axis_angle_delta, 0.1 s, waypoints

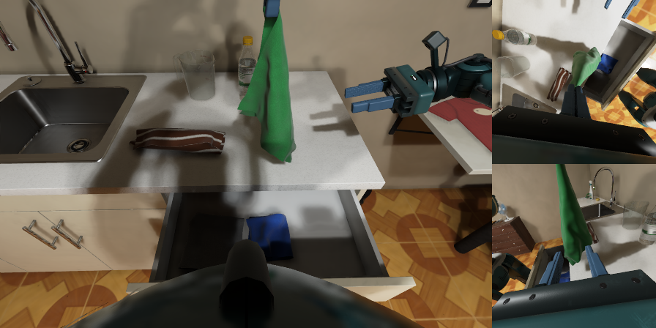R 537 -227 1129, 2 97 -24, 100 -2 1, 43. L 542 -39 1296, 18 6 -98, -96 -20 -18, 2. Base. Head 0 48. Camera 108 0 1403, 67 0 -74, 0 -100 0

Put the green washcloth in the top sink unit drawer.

right position: -0.3 0.3 -0.1
left position: 0.0 0.1 0.0; rotation: -0.20 -0.06 0.98 11.5; gripper: 0.2
base: 0.0 0.0 0.0
head: 0.3 -0.9
